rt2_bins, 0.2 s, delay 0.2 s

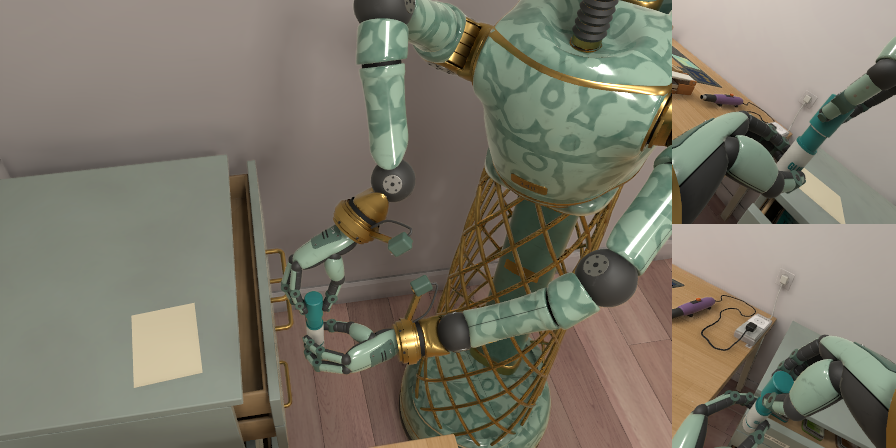R 487 -147 202, 33 18 -93, 65 -76 8, 17, tips 13 24 104, 18 53 106, 4 54 105. L 491 -143 130, 12 -98 -16, -99 -11 -5, 19, tips 13 -23 104, 17 -53 105, 3 -54 105. Camera 853 162 894, -54 -40 -74, -59 81 -1

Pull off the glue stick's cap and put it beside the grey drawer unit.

0 127 128 136 128 128 128 248 128 128 128 128 128 128 128 128 128 128 128 128 128 128 128 244 128 128 128 128 128 128 128 128 128
